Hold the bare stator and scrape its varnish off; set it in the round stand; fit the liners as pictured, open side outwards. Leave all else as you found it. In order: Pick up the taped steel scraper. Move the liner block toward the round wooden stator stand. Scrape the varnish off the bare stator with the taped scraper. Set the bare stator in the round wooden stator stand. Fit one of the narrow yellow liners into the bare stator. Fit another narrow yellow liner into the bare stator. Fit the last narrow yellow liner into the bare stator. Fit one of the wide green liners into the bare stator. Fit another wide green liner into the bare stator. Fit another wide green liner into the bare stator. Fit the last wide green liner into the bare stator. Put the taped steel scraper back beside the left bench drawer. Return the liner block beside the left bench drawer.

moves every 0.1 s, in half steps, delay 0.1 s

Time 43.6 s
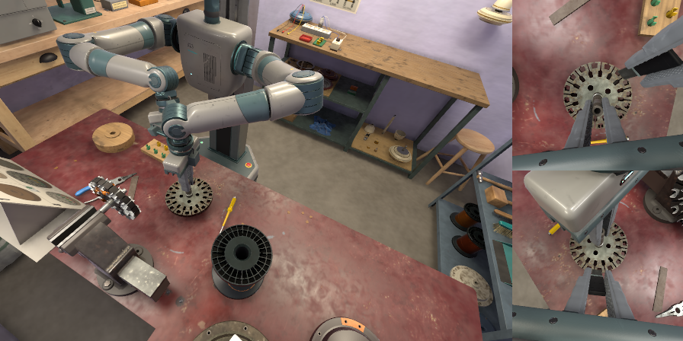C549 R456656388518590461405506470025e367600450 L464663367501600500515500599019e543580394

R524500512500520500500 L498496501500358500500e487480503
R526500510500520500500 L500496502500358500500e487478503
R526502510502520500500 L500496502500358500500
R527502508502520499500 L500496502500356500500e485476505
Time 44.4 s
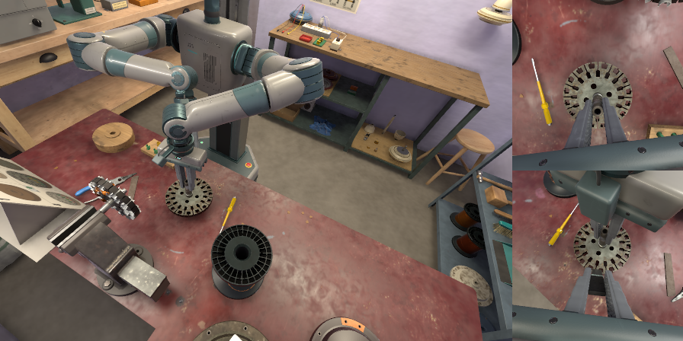C549 R463656390508590457400505492025e377597446 L464663367500600499402500518018e541573396

R528502502502520499500 L498496501500356500500
R527502500500520498500 L498496501500356500500e495510495
R527502500500520498500 L498496501500356500500
R525500498500520498500 L498496501500358502500
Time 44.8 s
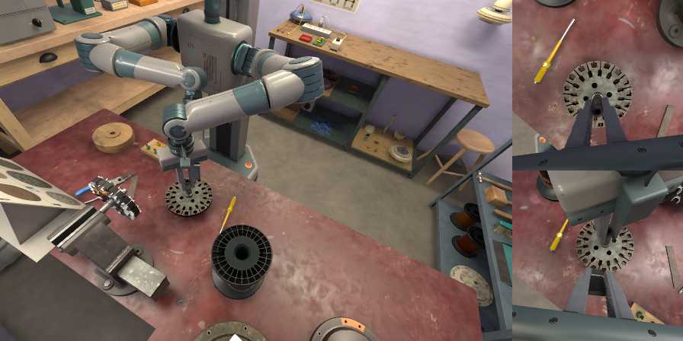C549 R468656390504590457400506503025e384596444 L464663367501600499417500444018e541572396

R525500498500520498500 L498496501500368502500e499510496
R521500497500518498500 L500496502500382502500
R517500498 L500506502500408500500
R511500496500508498500 L500496502502436500500
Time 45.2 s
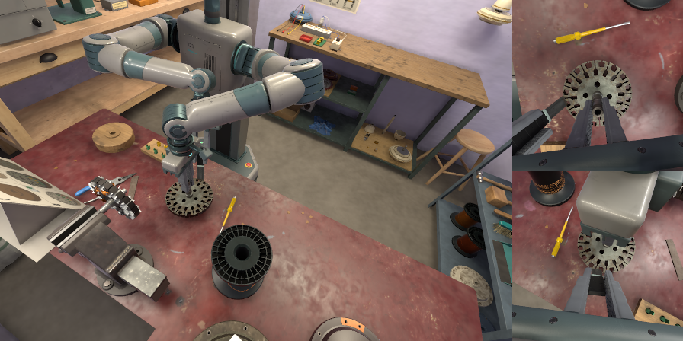C549 R471656389499590457401506514025e390595443 L464663367500600499472499404018e541573396

L500496502502462499500
hold
hold
R501502502500500498500
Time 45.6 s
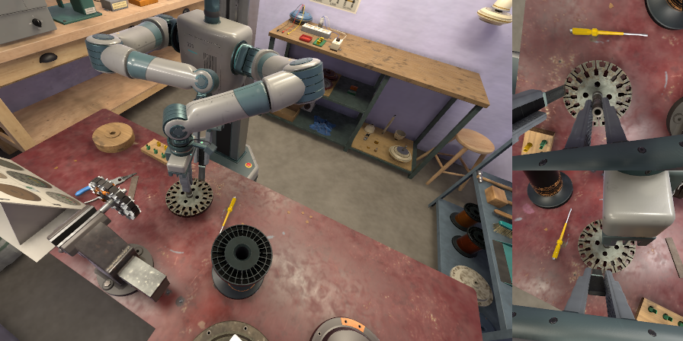C549 R472656388498590457402506517025e393595443 L464663367500600499494499400018e541573396

hold
hold
R510504492503500513500 L503496503
R518502486507498524500 L506498501500500498500
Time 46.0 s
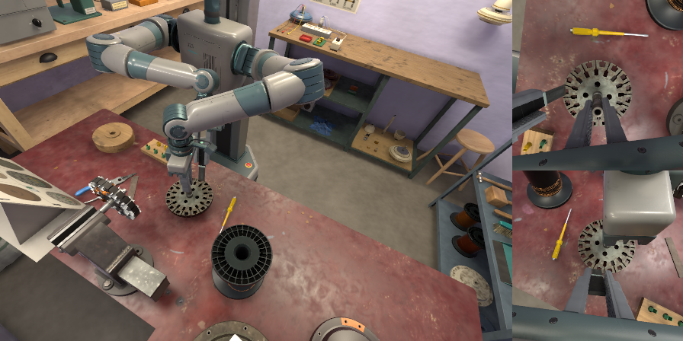C549 R472656389497590457402505517025e393595443 L464663367500600499494499400018e541573396

R518502486505498524500 L506498501500510498500
R510502492502496517500 L506498501502524499500
R496502499501492506500 L502498500501550496500
R484502507500488502500 L500496502501576496500e496516493
